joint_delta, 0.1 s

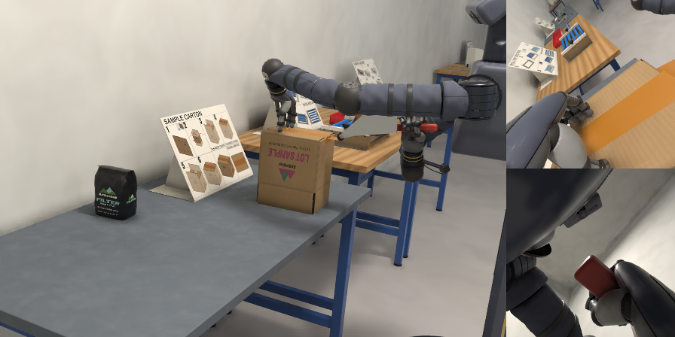R joints 45 15 -104 109 47 75 -16, 232 127 1135, 5 86 51, 0 -51 86, 0, tips 19 60 107, 20 40 77, 6 33 75, -8 29 72, -19 32 76. L joints 84 17 -69 44 -74 83 115, 659 82 1045, 0 -1 -100, 1 100 -1, 71, tips 15 -4 124, 21 -89 125, 4 -89 125, -12 -90 121, -27 -91 108. Torso joints 725. Base. Camera -57 1945 1446, 39 -88 -27, -90 -42 7

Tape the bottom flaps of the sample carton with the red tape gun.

R520484476407427554525500t503516488i499497492m500499493r499500495l505501496 L498494496486496500493499t499500500i500500500m499500501r500500500l499500500 B500500500
